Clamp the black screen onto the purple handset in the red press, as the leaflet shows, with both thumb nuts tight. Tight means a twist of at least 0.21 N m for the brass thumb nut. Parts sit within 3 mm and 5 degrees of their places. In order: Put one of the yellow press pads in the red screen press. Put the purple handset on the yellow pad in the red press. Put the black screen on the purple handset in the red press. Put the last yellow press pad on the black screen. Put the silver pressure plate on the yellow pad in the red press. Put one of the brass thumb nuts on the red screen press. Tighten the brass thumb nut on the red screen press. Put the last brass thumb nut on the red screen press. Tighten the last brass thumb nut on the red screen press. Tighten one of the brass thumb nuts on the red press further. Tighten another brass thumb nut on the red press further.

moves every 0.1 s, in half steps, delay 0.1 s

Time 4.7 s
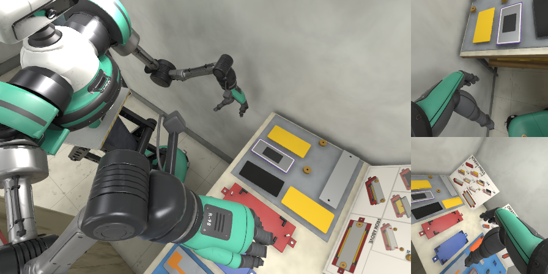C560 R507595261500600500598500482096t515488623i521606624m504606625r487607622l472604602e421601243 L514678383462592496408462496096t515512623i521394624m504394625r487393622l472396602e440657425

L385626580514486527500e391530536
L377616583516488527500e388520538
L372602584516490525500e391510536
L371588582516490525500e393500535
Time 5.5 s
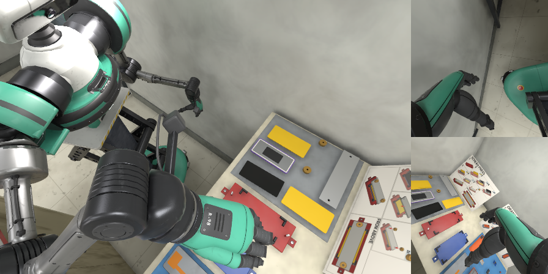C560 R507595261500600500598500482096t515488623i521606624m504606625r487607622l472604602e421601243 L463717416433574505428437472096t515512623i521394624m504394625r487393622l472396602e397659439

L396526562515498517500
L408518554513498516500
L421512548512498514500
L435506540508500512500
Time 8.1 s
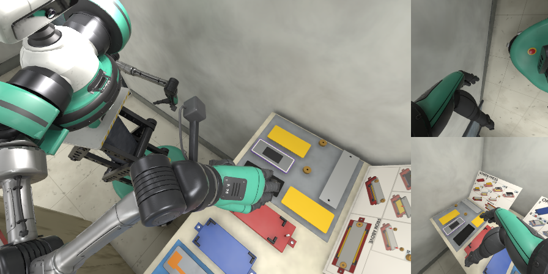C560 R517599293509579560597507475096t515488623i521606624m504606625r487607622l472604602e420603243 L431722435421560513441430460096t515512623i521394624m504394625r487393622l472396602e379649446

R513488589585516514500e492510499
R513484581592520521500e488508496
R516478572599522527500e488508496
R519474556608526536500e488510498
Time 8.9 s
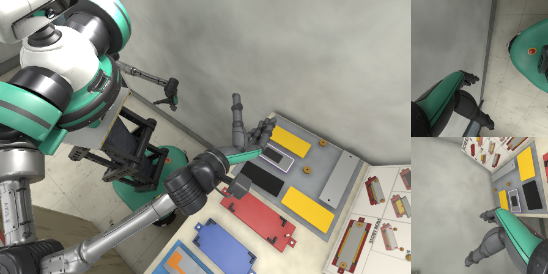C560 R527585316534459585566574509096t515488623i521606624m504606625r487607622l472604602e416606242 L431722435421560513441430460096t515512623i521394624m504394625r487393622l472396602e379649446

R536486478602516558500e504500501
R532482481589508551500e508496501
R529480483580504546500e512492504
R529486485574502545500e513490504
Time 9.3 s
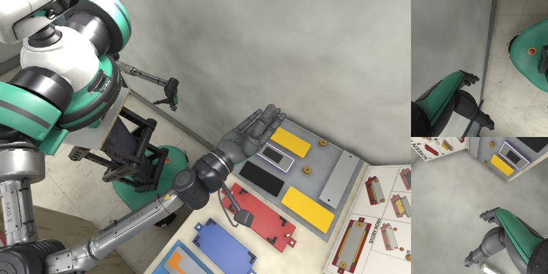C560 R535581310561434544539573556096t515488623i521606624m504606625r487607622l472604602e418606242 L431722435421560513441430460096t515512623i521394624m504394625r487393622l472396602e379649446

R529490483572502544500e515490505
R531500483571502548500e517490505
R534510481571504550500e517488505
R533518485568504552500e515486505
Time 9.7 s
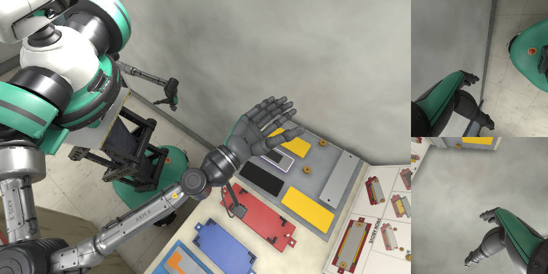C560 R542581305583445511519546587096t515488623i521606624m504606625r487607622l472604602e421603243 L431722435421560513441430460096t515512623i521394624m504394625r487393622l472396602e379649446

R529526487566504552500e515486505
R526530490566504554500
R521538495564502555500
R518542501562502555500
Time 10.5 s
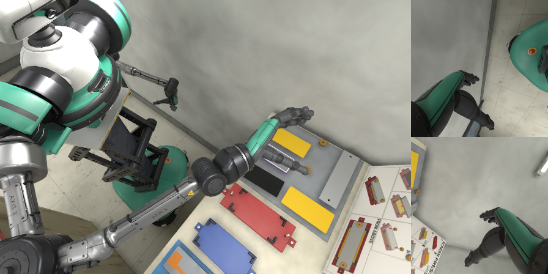C560 R551600303596526489518473594096t515488623i521606624m504606625r487607622l472604602e426598245 L431722435421560513441430460096t515512623i521394624m504394625r487393622l472396602e379649446

R498552489543516570500e515482507
R489548478533518570500
R482538477521516566500
R473528479516514560500
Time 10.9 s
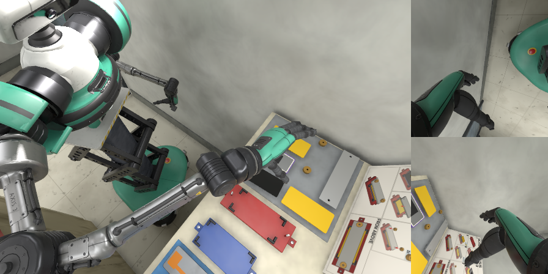C560 R548612300571570491544466583096t515488623i521606624m504606625r487607622l472604602e429594246 L431722435421560513441430460096t515512623i521394624m504394625r487393622l472396602e379649446

R468520483513514555500
R464516486512512551500e507494505
R461508491511508546500
R458508495511506542500
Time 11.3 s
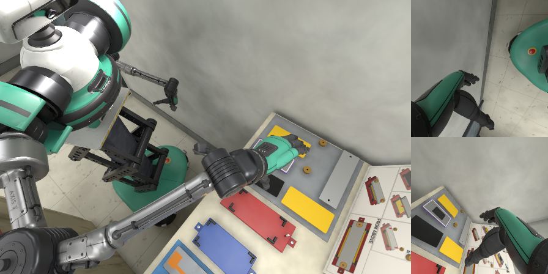C560 R540617297541591493561478576096t515488623i521606624m504606625r487607622l472604602e431592248 L431722435421560513441430460096t515512623i521394624m504394625r487393622l472396602e379649446

R458500497510504538500
R460498499508502536500
R464494500505502531500
R467494501504502527500
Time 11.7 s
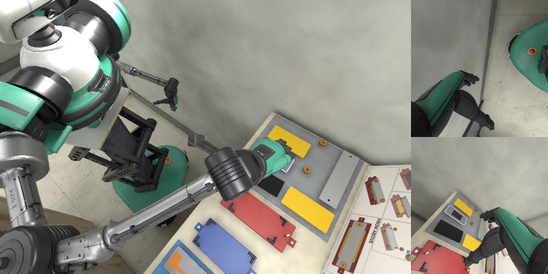C560 R530617297516599498567490574096t515488623i521606624m504606625r487607622l472604602e432590248 L431722435421560513441430460096t515512623i521394624m504394625r487393622l472396602e379649446

R471494501504500523500
R478494500505500519500
R484494499504500513500
R488496500501500508500
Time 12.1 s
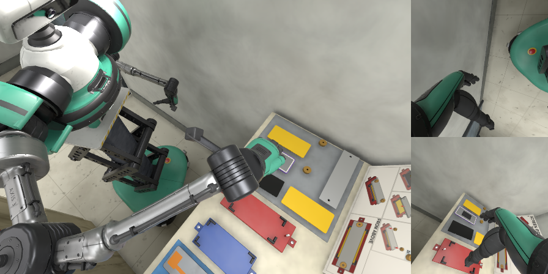C560 R525616297503600501568497574096t515488623i521606624m504606625r487607622l472604602e433589249 L431722435421560513441430460096t515512623i521394624m504394625r487393622l472396602e379649446

hold
R498500500500500502500
R500500500
hold
hold
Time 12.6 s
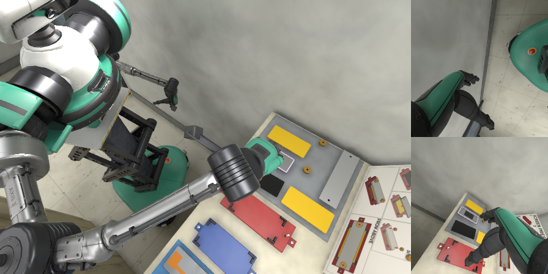C560 R524616297501600501568499574096t515488623i521606624m504606625r487607622l472604602e433589249 L431722435421560513441430460096t515512623i521394624m504394625r487393622l472396602e379649446

hold
Ri501500500r500495501
Rm501500500r500472499l501485506
Ri502500500m502500500r501440477l505454502
Rr502442452l507437477
Rr505467448l506453454
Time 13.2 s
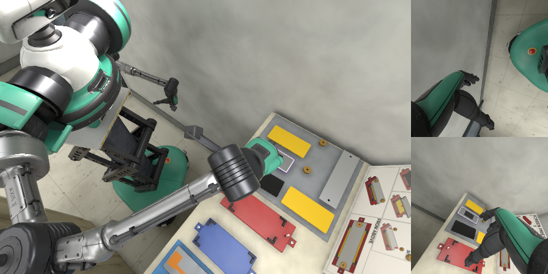C560 R524616297501600501568499574096t515488623i523605624m506606625r488547599l475557603e433589249 L431722435421560513441430460096t515512623i521394624m504394625r487393622l472396602e379649446

Rr503493468l504482458
Rr500500489l500500480
Rl501500496
R500504500r499500499l501500497e504516503 L500502500e497504493
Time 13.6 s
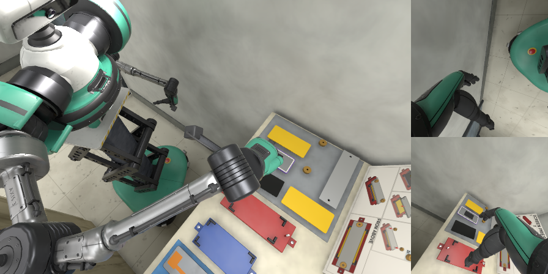C560 R524616297501600501568499574096t515488623i523606624m506606625r490540567l478539562e433589249 L431722435421560513441430460096t515512623i521394624m504394625r487393622l472396602e379649446

R500516500l501500498e510546504 L498512500e496514487
R500534500r500500499e515576507 L498530500500500502500e494530485
R502550500500500502500e517590507 L498546500e497542483
R504558501e517594507 L500554500e499546484
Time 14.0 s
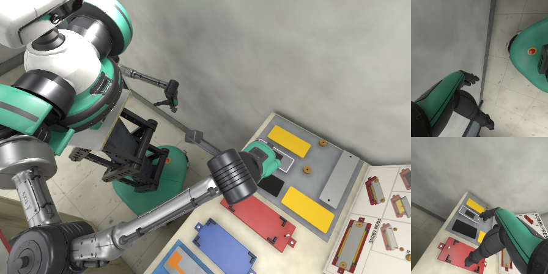C560 R524622297501600501568499574096t515488623i523606624m506606625r490540566l479539560e435602250 L431728435420559513441429460096t515512623i521394624m504394625r487393622l472396602e379655443

R502552500e515586505 L500552500e498544486
R500546500l500500499e513576504 L500546500e498542488
R498540502e514570502 L498540500e498540489
R498540502e514570502 L500540500e496540487
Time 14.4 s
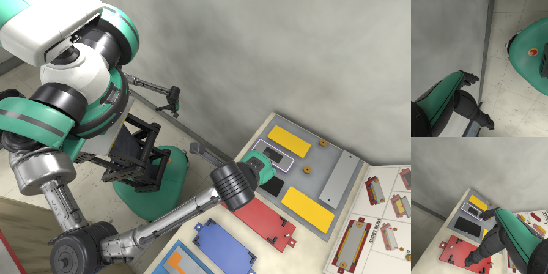C560 R524633297500600501568499574096t515488623i523606624m506606625r490540566l479539560e438618251 L431738435420559513441429460096t515512623i521394624m504394625r487393622l472396602e378663440

R500536500e517572505 L500538500e496540485
R500524500e521566508 L502528500e494538485
R498506502e517544509 L502512498500500498500e494522487
Re507518505 L502502500e495508491
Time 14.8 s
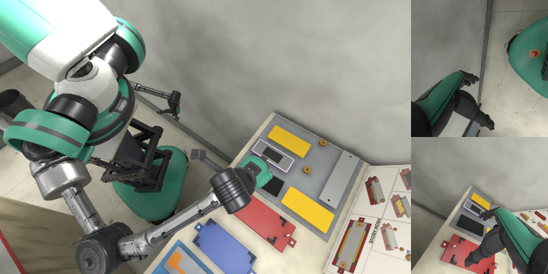C560 R524638297500600501568499574096t515488623i523606624m506606625r490540566l479539559e442632252 L431744435421559513441430460096t515512623i521394624m504394625r487393622l472396602e377671437

hold
hold
R500502500
R502502500500500500500
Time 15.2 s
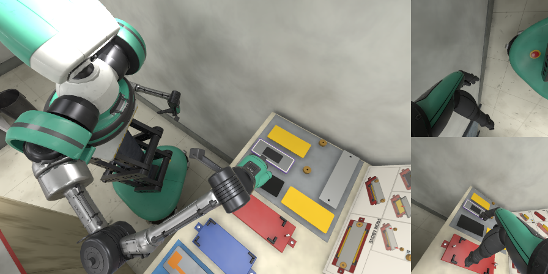C560 R524637297501600501568499574096t515488623i523606624m506606625r490540566l479539559e442631252 L431744435421560513441430460096t515512623i521394624m504394625r487393622l472396602e377670437

B504499501
B510497502
B517495503
B524494504
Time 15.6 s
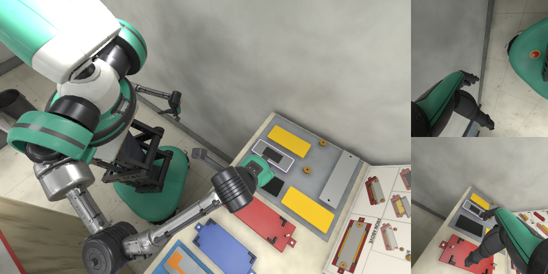C560 R527637296501600501567499574096t515488623i523606624m506606625r490540566l479539559e446632251 L434744434421560512441430460096t515512623i521394624m504394625r487393622l472396602e380670435

B531492505
R502502498 B536491506
B540490507
B543489507
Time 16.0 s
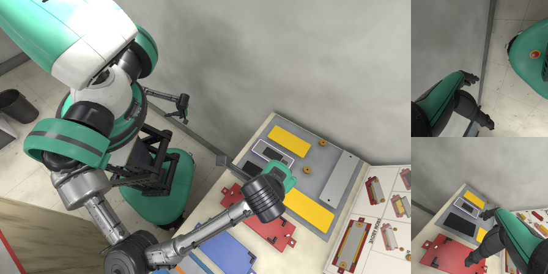C560 R542637292501600501566499575096t515488623i523606624m506606625r490540566l479539559e461632245 L446744428421560511441430459096t515512623i521394624m504394625r487393622l472396602e392671429

B545488508
B545488508
B544489508
B541490507
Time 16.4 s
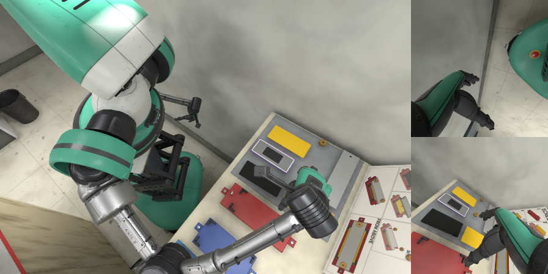C560 R561638287501600501564499576096t515488623i523606624m506606625r490540566l479539559e480632239 L462744421420560510442430457096t515512623i521394624m504394625r487393622l472396602e408671421

B538491506
B533491506
B527493505
B520495504
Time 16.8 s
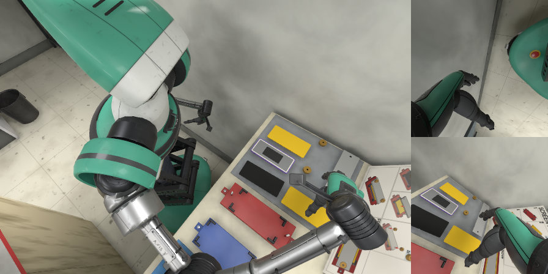C560 R575638284500600501563499578096t515488623i523606624m506606625r490540566l479539559e495632234 L474744416420560508443430456096t515512623i521394624m504394625r487393622l472396602e420671415

B513497502
B506498501
hold
hold
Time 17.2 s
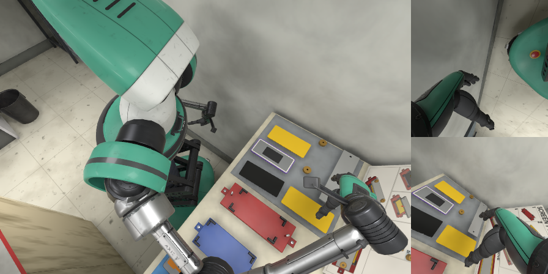C560 R579638283500600501563499578096t515488623i523606624m506606625r490540566l479539559e499632233 L477744415420560508443430456096t515512623i521394624m504394625r487393622l472396602e423671413

hold
hold
R502518500t500503501i501494501m500497500
R500538502t500508501i501492501m500492500
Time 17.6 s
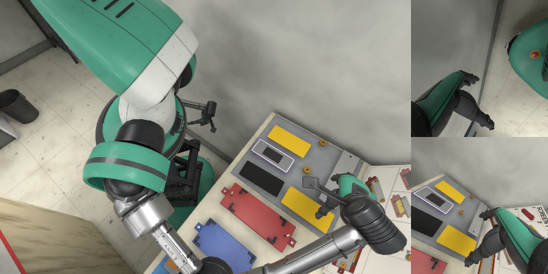C560 R579639283501600501563499578096t515488623i523604625m506606625r490540566l479539559e499632233 L477744415420560508443430456096t515512623i521394624m504394625r487393622l472396602e423671413

R500566502t500510501i500493501m500490500
R502586502t500505500i500495500m500495500
R502596502t500501500i500499500
R501592504t500506501i500496500m500497500r500500499l500501499
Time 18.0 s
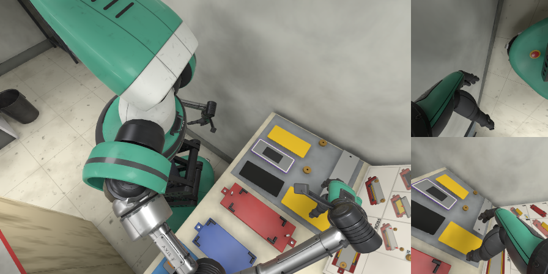C560 R579655284500600501563499578085t515496624i524596625m506597625r490540566l479539559e495639232 L477744415420560508443430456096t515512623i521394624m504394625r487393622l472396602e423671413

R499572504t500502500i500499500m500498500r499500500l500501500
R500550502r500500501
R500524500i500501500r500500501l500500501
hold
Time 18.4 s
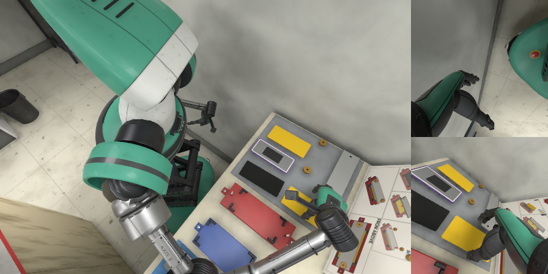C560 R579666284500600501563499578081t515499624i524594626m506595625r490540566l479539560e492643232 L477744415420560508443430456096t515512623i521394624m504394625r487393622l472396602e423671413

hold
hold
R500516502
R501532504500498500500
R501542504
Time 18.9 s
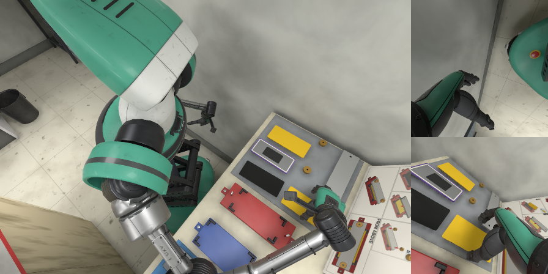C560 R579669285500600501563499578082t515499624i524595626m506595625r490540567l478539560e491644233 L477744415420560508443430456096t515512623i521394624m504394625r487393622l472396602e423671413

R502538502
R500532500
R500520500
R500510500
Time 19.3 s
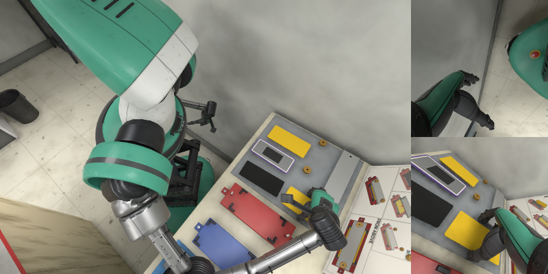C560 R579675285501600501562498578082t515499624i524595626m506595625r490540567l478539560e490646233 L477744415420560508443430456096t515512623i521394624m504394625r487393622l472396602e423671413

hold
hold
R498502500t500504500i500498500m501497500
R498498500t500506500i500496500m500495500
R500496500t500506500i500496500
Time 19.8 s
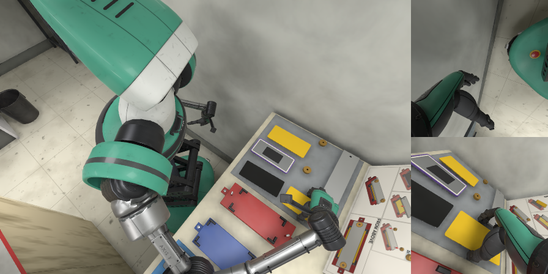C560 R579675285501600501562498578077t515501624i524593626m506594625r490540567l478539560e490646233 L477744415420560508443430456096t515512623i521394624m504394625r487393622l472396602e423671413

Rt500506500i500496500m500495500
R500498500t500506500i500496500m500495500
Rt500502500i500495500m500495500
Rt500503500i500499500m500499500
Rt500509500i500498500m500497500r500500498l501500499
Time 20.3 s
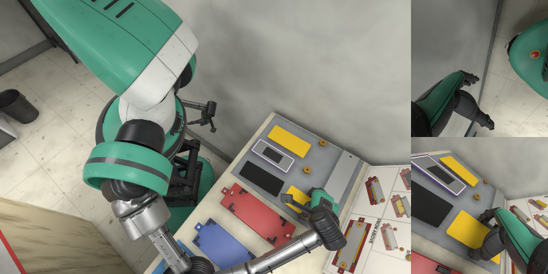C560 R579675285501600501562499578070t515504624i524589625m506589625r490540566l478539560e490646233 L477744415420560508443430456096t515512623i521394624m504394625r487393622l472396602e423671413

Rt500516500i500496500m500495500r500500497l501500497
Rt500517500i499494501m500493500
Rt500517499i499492500m500491499r500500497l501500497
Rt501515499i499491500r500500497
Rr500500497l500500498
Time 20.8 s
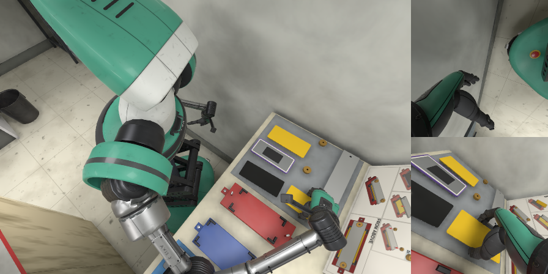C560 R579675285501600501562499578067t515507624i523589625m506589625r490540562l479539556e490646233 L477744415420560508443430456096t515512623i521394624m504394625r487393622l472396602e423671413

Rt501516499r500500497l500500498
hold
Rr500501497l500501498
hold
R500494500
R500486500r500501498l500501498
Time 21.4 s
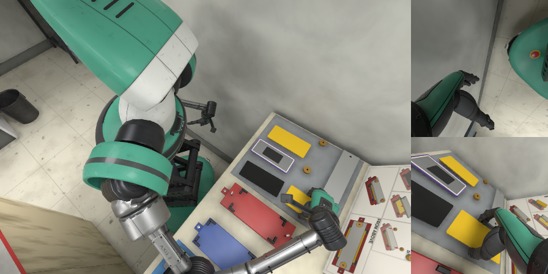C560 R579675285501600501562499578067t515506624i523589625m506589625r490541558l479540553e491646233 L477744415420560508443430456096t515512623i521394624m504394625r487393622l472396602e423671413

R500470500
R496456499
R476442496r499501499l500501499
R452438494e475474469
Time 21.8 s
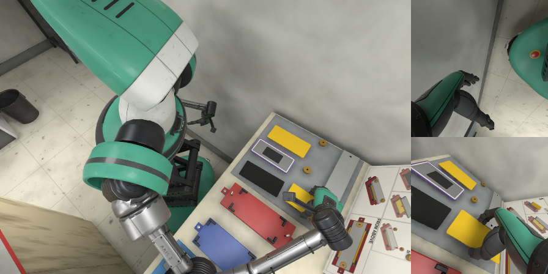C560 R577667285501600501562499578067t515506624i523589625m506589625r490541556l478542551e491644232 L477744415420560508443430456096t515512623i521394624m504394625r487393622l472396602e423671413

R422456491
R399482487
R387500485
R387502485
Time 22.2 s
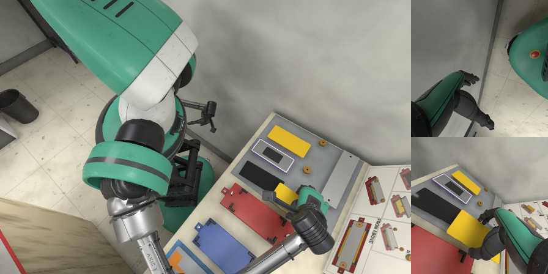C560 R559661282501600501562498578067t515506624i523589625m506589625r490542556l478542551e476639222 L477744415420560508443430456096t515512623i521394624m504394625r487393622l472396602e423670413

R393502486
R405502488
R426502492
R448502493
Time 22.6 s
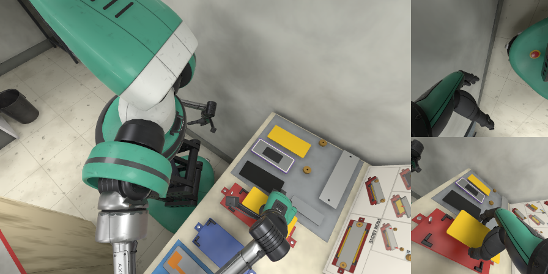C560 R540662280501600501562498578067t515506624i523589625m506588625r490542556l478542551e456625214 L477744415420560508443430456096t515512623i521394624m504394625r487393622l472396602e423670413

R474500498
R492500499
hold
hold
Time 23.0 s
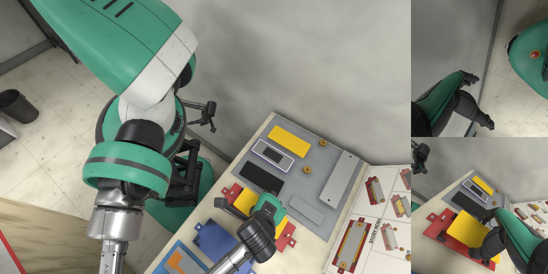C560 R536662279501600501562499578067t515506624i523589625m506588625r490542556l478542551e453619213 L477744415420560508443430456096t515512623i521394624m504394625r487393622l472396602e423670413

R498518500500498500500
R498536500500496500500
R498546500
R498542500
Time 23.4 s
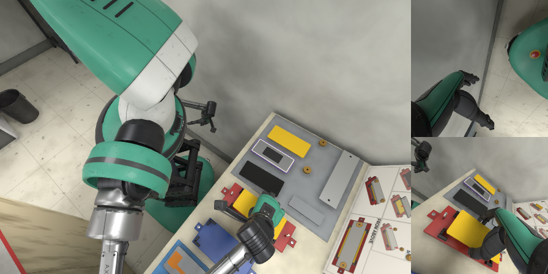C560 R536668279500600502561499579067t515506624i523589625m506588625r490542556l478542551e452620213 L477744415420560508443430456096t515512623i521394624m504394625r487393622l472396602e423670413

R500534500
R500522500
R500510500
hold
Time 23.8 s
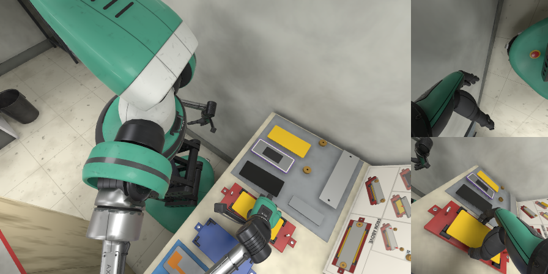C560 R536673279501600502561498579067t515506624i523589625m506588625r490542556l478542551e452621213 L477744415420560508443430456096t515512623i521394624m504394625r487393622l472396602e423670413

R498502500
hold
Rt501512500i500494500m500494500r500501500
Rt500504500i500498500m500498500
R500500500t500499500i500501500m500501500r500499500
Rt500499500i500501500m500501500r500499500
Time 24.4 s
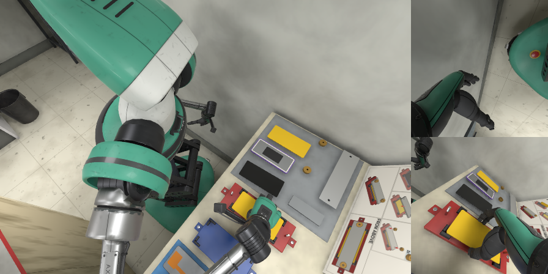C560 R536673279501600501561498579068t515506624i524589625m506589625r490543556l478542551e452621213 L477744415420560508443430456096t515512623i521394624m504394625r487393622l472396602e423670413

R500496500t500498500i500502500m500502500
R500486500t500498500i500502500m500503500
R500474502t500494500i500505500m500506500r500500501l500499501
R503458509t500494500m500504500r500499504l501497503
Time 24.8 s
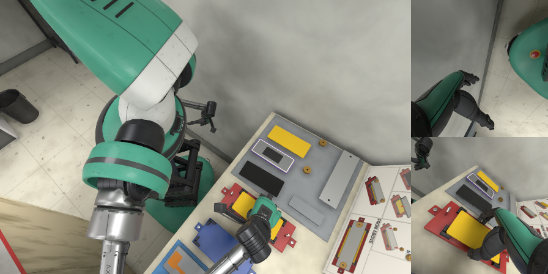C560 R536671279501600502561498579074t515503624i524592625m506592625r490542556l478542551e452621213 L477744415420560508443430456096t515512623i521394624m504394625r487393622l472396602e423670413

R511446522r500501505l500499504
R522452550r500499506l501498504e560568516
R534468577l501499505e592590532
R541486592500502500500r500498504e608588544
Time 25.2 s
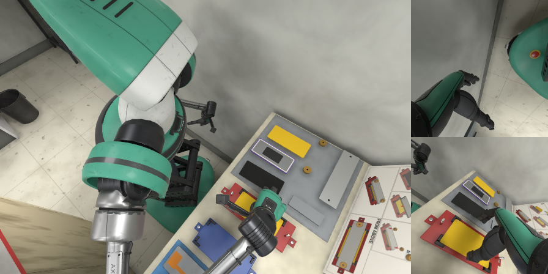C560 R539662286501600502561498579083t515498624i524595625m506595625r490541562l478539555e463632216 L477744415420560508443430456096t515512623i521394624m504394625r487393622l472396602e423670413

R545496597r500500502e609570555
R544498599t500501500r500500502l500500502
R542498598500502498500
R540502598r500500501
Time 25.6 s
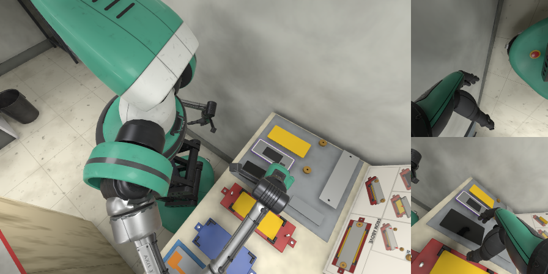C560 R548661306500600501562499579082t515498624i524595625m506595625r490540565l479539559e485645228 L477744415420560508443430456096t515512623i521394624m504394625r487393622l472396602e423671413

R541504596500502498500
R538510587
R534516577
R525518555500502498500
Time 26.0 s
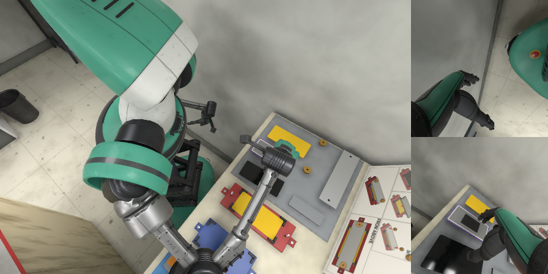C560 R556662325500600501562499578082t515499624i524595625m506595625r490540566l479539560e499648242 L477744415420560508443430456096t515512623i521394624m504394625r487393622l472396602e423671414

R516516535
R510510516
hold
R500500500
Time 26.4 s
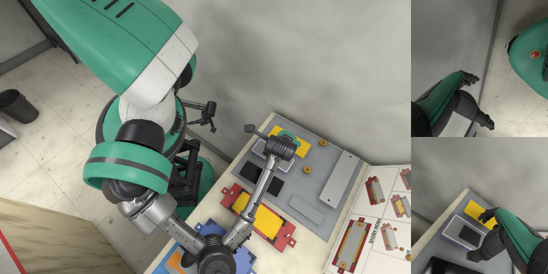C560 R559665332501600501563499578082t515499624i524595625m506595625r490540566l479539560e502649246 L477744415420560508443430456096t515512623i521394624m504394625r487393622l472396602e423671414

hold
R500502500
R500516502500498500500
R497530504
R497536504
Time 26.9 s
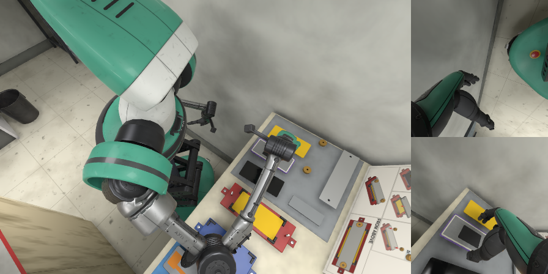C560 R559667332501600501562499578082t515499624i524595625m506595625r490540566l479539560e501650246 L477744415420560508443430456096t515512623i521394624m504394625r487393622l472396602e423671413

R498536502
R500528500
R500520502
R500510500
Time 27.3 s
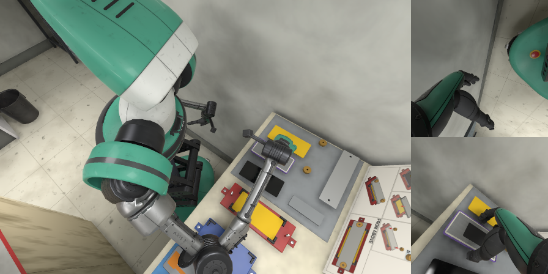C560 R559673333501600501562499578082t515499624i524595625m506595625r490540566l479539560e499653246 L477744415420560508443430456096t515512623i521394624m504394625r487393622l472396602e423671413

hold
hold
hold
Rt500506500i500495500m500495500
R500500502
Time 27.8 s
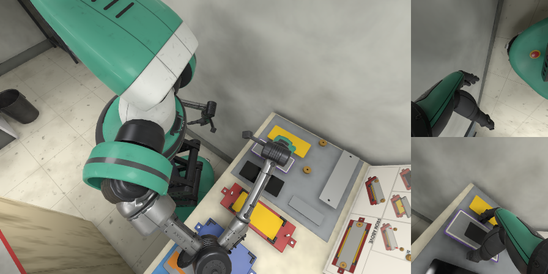C560 R559674333501600501562499578080t515500624i524594625m506594625r490540566l479539560e499653246 L477744415420560508443430456096t515512623i521394624m504394625r487393622l472396602e423671413

Rt500506500i500495500m500495500
Rt500505500i500495500m500495500
R500500500t500501500i500495500m500495500
Ri500495500m500500501
Rt500506500i500498500m500498500
Rt500513500i500496500m500496499r500501498l500501498
